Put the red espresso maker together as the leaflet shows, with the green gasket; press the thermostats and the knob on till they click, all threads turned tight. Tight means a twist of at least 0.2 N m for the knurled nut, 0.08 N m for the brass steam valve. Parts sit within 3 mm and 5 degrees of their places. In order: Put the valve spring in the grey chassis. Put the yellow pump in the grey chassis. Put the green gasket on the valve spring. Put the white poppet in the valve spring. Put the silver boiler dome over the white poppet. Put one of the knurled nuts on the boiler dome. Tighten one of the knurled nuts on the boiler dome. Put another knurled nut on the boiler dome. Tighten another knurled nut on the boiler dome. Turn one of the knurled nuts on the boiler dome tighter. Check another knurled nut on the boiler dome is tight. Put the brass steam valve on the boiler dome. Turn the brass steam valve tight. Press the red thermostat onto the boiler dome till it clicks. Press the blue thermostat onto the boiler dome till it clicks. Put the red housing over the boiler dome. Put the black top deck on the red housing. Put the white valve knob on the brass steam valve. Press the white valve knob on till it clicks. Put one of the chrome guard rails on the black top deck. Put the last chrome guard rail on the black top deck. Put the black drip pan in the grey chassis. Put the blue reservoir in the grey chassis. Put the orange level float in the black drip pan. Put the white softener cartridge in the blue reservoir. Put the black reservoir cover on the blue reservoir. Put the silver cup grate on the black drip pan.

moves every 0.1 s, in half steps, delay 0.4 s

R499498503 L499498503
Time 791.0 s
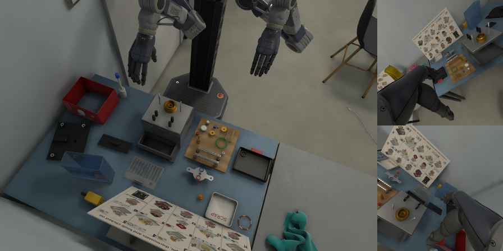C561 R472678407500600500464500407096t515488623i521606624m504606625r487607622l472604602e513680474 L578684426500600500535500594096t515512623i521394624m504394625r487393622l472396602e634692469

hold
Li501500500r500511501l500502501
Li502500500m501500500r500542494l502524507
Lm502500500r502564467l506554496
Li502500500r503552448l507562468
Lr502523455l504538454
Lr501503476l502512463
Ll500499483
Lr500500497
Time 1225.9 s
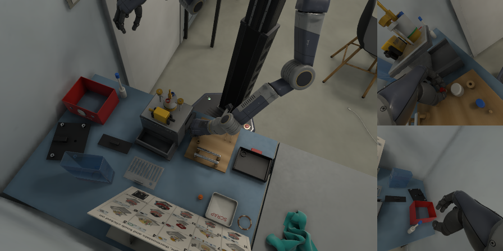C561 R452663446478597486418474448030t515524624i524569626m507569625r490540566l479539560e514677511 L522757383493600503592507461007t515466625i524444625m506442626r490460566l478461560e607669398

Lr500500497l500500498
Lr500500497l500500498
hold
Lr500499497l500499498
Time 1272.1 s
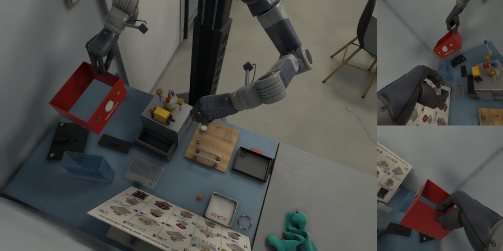C561 R436668397483594470455465418000t514540623i524551625m507552626r490543555l478542551e443681492 L520670353474597500597526503020t515470624i523436625m506436626r490460566l479461559e603659405

R534496515498464501500e499500519
R534496515498464501500
R535496517499462498500t508541474i493477488m497476483
R533496518499462498500
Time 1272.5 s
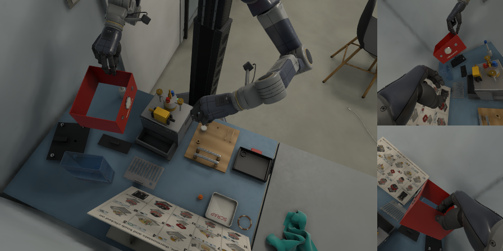C561 R444667398492594467481466408000t514540623i524551625m507552626r490543555l478542551e444681496 L520670353474597499597526503020t515470624i523436625m506436626r490460566l479461559e603659405

R530498517499464498500
R529498518499464498500
R529498518499462498500
R526498517497462499500
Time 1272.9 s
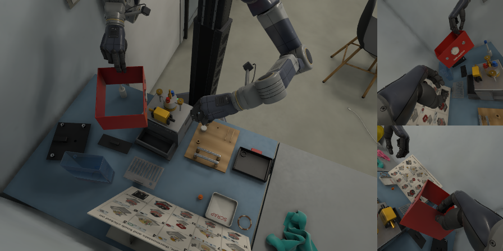C561 R454667401503594466511466407000t515540623i524551626m506552626r490543555l478542551e442681499 L520670353474597500597526503020t515470624i523436625m506436626r490460566l479461559e603659405

R525498516499464498500
R522496515499464498500
R519498512499462498500
R516498512499462498500
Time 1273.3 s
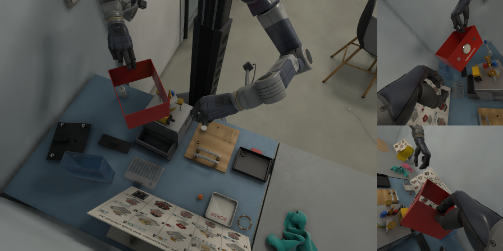C561 R460667404513594468537465414000t515540623i525551626m506552626r490543555l478542551e439679500 L520670353474597500597526503020t515470624i523436625m506436626r490460566l479461559e603659405

R512496509499464498500e462478485
R510498506499464498500
R505502504499462498500
R502506503499464498500
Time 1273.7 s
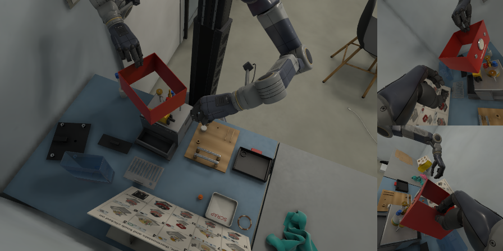C561 R465667407522594473560466428000t515540623i525551626m506552626r490543555l478542551e432676498 L520670353474597499597526503020t515470624i523436625m506436626r490460566l479461559e603659405

R501512502499470498500
R501518502499476498500
R500518504
R500514504499496498500
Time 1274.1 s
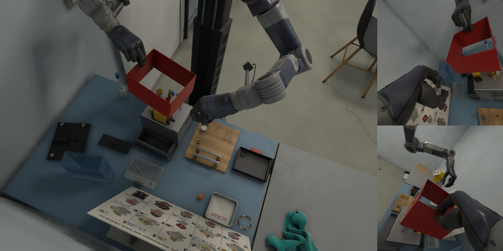C561 R466667408528594480576466445000t515540623i525551626m506552626r490543555l478542551e424671493 L520670353474597499597526503020t515470624i523436625m506436626r490460566l479461559e603659405

R500508504
hold
R499500503
hold
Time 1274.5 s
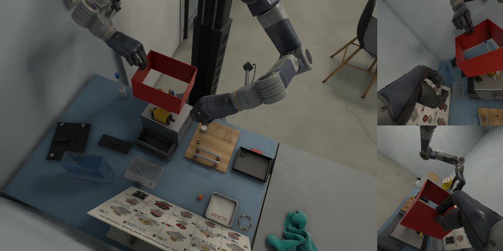C561 R467672408531594484583465457000t515540623i525551626m506552626r490543555l478542551e424670491 L520670353474597499597526503020t515470624i523436625m506436626r490460566l479461559e603659405

hold
hold
R501500502498508492500
R503508501497514486500
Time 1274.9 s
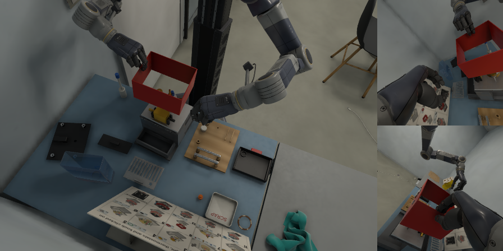C561 R467673408531594484583465457000t515540623i525551626m506552626r490543555l478542551e424671491 L520670353474597499597526503020t515470624i523436625m506436626r490460566l479461559e603659405

R501522502496514489500
R501536502497512490500
R501548502e533520522
R499558503
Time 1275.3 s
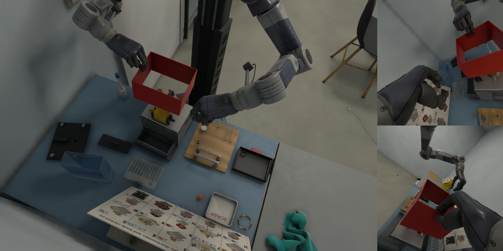C561 R467674407535592481579461453000t515540623i525551626m506552626r490543555l478542551e428673494 L520670353474597500597526503020t515470624i523436625m506436626r490460566l479461559e603659405

R499560503
R500560504t509541474m497475482
R500560504
R500558504
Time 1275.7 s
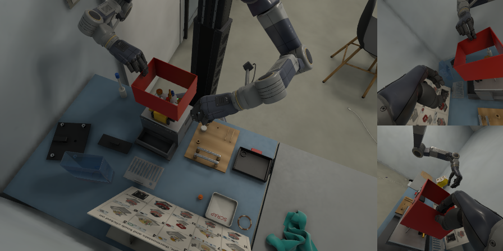C561 R467683407537590478575457449000t515540623i525551626m506552626r490543555l478542551e436678499 L520670353474597499597526503020t515470624i523436625m506436626r490460566l479461559e603659405

R499546503
R499532503
R500514504
hold
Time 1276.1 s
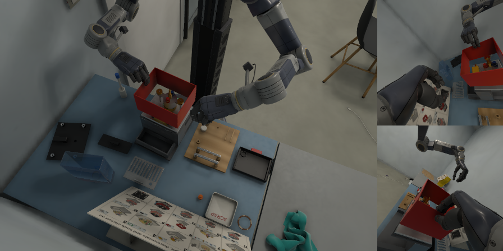C561 R467698407537590478575457449000t515540623i525551626m507552626r490543555l478542551e443681501 L520670353474597499597526503020t515470624i523436625m506436626r490460566l479461559e603659405

hold
R501498502
hold
hold
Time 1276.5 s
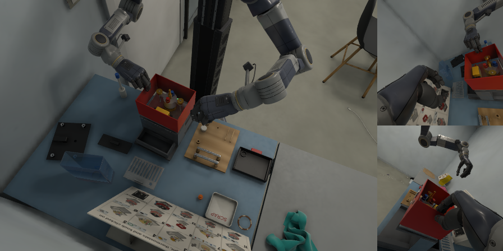C561 R467703407537590479575457449000t515540623i525551626m507552625r490543555l478542551e445682501 L520670353474597499597526503020t515470624i523436625m506436626r490460566l479461559e603659405

hold
hold
R500502504497500499500
R500506504497498499500
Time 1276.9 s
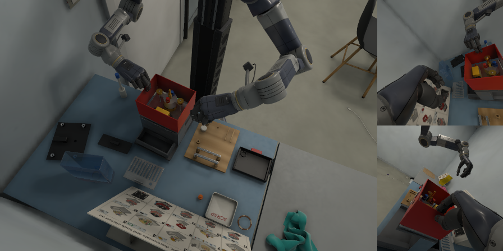C561 R467703407537590479575457449000t515540623i525551626m507552625r490543555l478542551e445682501 L520670353474597499597526503020t515470624i523436625m506436626r490460566l479461559e603659405

R500506504497498499500
R499506503
R499508503
R499508503e494498501
R500508504
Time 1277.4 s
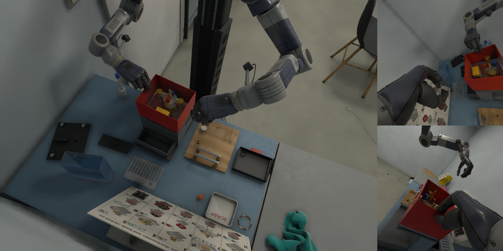C561 R467704407537590478575457450000t515540623i525551626m507552626r490543555l478542551e446682501 L520670353474597499597526503020t515470624i523436625m506436626r490460566l479461559e603659405

R500506504
R502504503
R499502503
hold
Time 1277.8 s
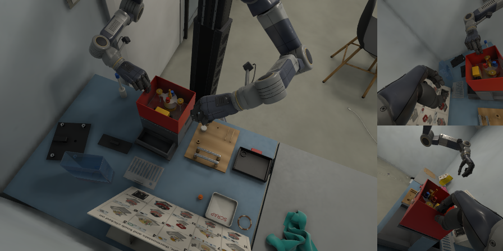C561 R467707407537590478575457450000t515540623i525551626m507552626r490543555l478542551e446682502 L520670353474597500597526503020t515470624i523436625m506436626r490460566l479461559e603659405

hold
hold
hold
hold
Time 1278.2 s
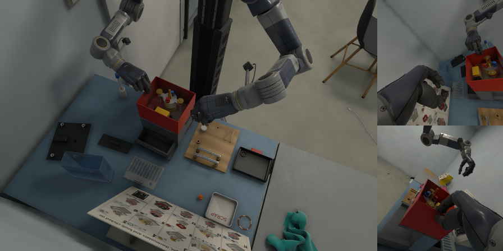C561 R467707407537590478575457450000t515540623i525551626m507552626r490543555l478542551e446682502 L520670353474597499597526503020t515470624i523436625m506436626r490460566l479461559e603659405

R499498503
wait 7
R499500503500500500500t506531485i494483492m498481488
Rt502510497i498495498m499494497
Rt500499500i500501500m500501500
Rt500498500i500502500m500502500
Rt500497499i500503499m500503499
Rt500496499i500504499m500504499
Rt500491500i500512500m500509499r500499502l500499501
